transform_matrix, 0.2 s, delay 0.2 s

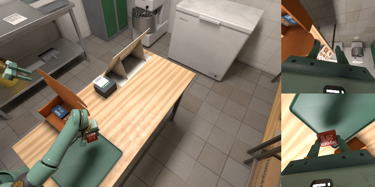R 682 -318 111, 0 0 -100, -92 39 0, 54. L 625 228 206, 58 -23 -78, 36 93 0, 50. Base. Camera 657 -716 911, 42 41 -81, 71 -71 0
right matrix: -0.386 -0.923 0.001 0.682 -0.923 0.386 0.003 -0.318 -0.004 0.000 -1.000 0.111; gripper: 0.054
left matrix: -0.727 0.364 0.582 0.625 0.283 0.931 -0.229 0.228 -0.625 -0.001 -0.780 0.206; gripper: 0.050
base: 0.000 0.000 0.000

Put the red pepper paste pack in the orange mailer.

right matrix: -0.079 -0.997 -0.005 0.675 -0.997 0.079 0.005 -0.312 -0.005 0.005 -1.000 0.116; gripper: 0.044
